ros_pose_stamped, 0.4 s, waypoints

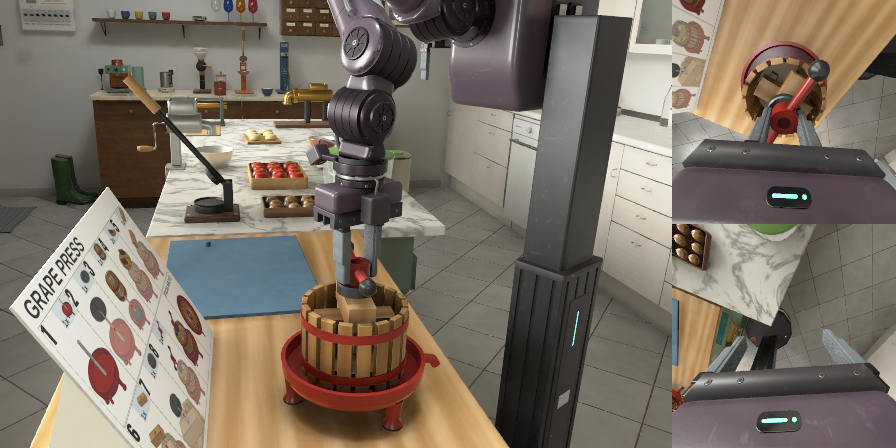R 422 -206 395, 0 0 -100, 0 -100 0, 110. L -141 615 196, 0 0 -100, -10 -100 0, 35. Base. Camera -675 1121 500, 72 -63 -31, -65 -76 3
right_pose: {position: {x: 0.4219, y: -0.2065, z: 0.3950}, orientation: {x: 1.000, y: 0.000, z: -0.001, w: 0.000}}
right_gripper: {position: 0.1100}
left_pose: {position: {x: -0.1412, y: 0.6148, z: 0.1964}, orientation: {x: 0.999, y: -0.049, z: -0.002, w: 0.000}}
left_gripper: {position: 0.0353}
base: {forward: 0.0000, left: 0.0000, turn_left: 0.000}

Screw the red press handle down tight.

right_pose: {position: {x: 0.4219, y: -0.2061, z: 0.3949}, orientation: {x: 1.000, y: 0.000, z: -0.001, w: 0.000}}
left_pose: {position: {x: -0.1419, y: 0.6150, z: 0.1965}, orientation: {x: 0.912, y: -0.410, z: -0.002, w: 0.000}}
left_gripper: {position: 0.0221}
base: {forward: -0.0001, left: -0.0001, turn_left: 0.000}
